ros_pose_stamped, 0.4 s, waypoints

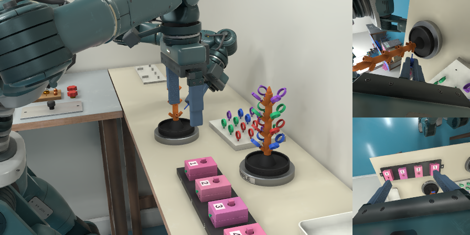R 315 -362 227, 0 0 -100, 0 100 0, 110. L 460 7 97, -68 -42 -60, 68 -5 -73, 8. Base. Camera 73 -1092 515, 27 89 -37, 95 -31 -5
right_pose: {position: {x: 0.3151, y: -0.3624, z: 0.2266}, orientation: {x: 0.000, y: 1.000, z: 0.000, w: 0.000}}
right_gripper: {position: 0.1100}
left_pose: {position: {x: 0.4601, y: 0.0073, z: 0.0968}, orientation: {x: -0.588, y: -0.675, z: 0.425, w: 0.132}}
left_gripper: {position: 0.0078}
base: {forward: 0.0000, left: 0.0000, turn_left: 0.000}

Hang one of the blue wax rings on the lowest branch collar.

right_pose: {position: {x: 0.3149, y: -0.3620, z: 0.2267}, orientation: {x: 0.000, y: 1.000, z: 0.000, w: 0.000}}
left_pose: {position: {x: 0.4569, y: 0.0075, z: 0.0938}, orientation: {x: -0.591, y: -0.673, z: 0.424, w: 0.133}}
left_gripper: {position: 0.0049}
base: {forward: -0.0001, left: 0.0000, turn_left: 0.000}
